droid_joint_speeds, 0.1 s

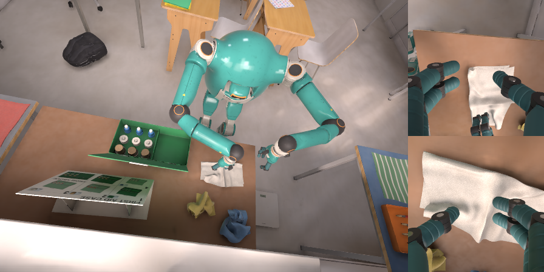R joints 96 34 -66 84 76 -91 -48, 530 -26 72, -1 -1 -100, -44 90 -1, 42, tips 0 -30 146, 12 29 147, -12 29 147. L joints 94 63 -60 109 -93 94 68, 487 171 153, 0 1 -100, 100 2 0, 42, tips 0 30 145, 12 -28 147, -12 -29 146. Torso joints 391. Base. Camera 846 -265 1028, -45 12 -89, -11 98 18

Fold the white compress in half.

[-0.02, 0.17, -0.01, 0.22, 0.04, 0.00, -0.59, 0.67, 0.000, 0.000, 0.000, 0.000, 0.000, 0.000, 0.000, 0.000, 0.000, -0.01, -0.12, -0.04, -0.03, -0.07, -0.02, 0.07, 0.67, 0.000, 0.000, 0.000, 0.000, 0.000, 0.000, 0.000, 0.000, 0.000, 0.000, 0.000, 0.000, 0.00]
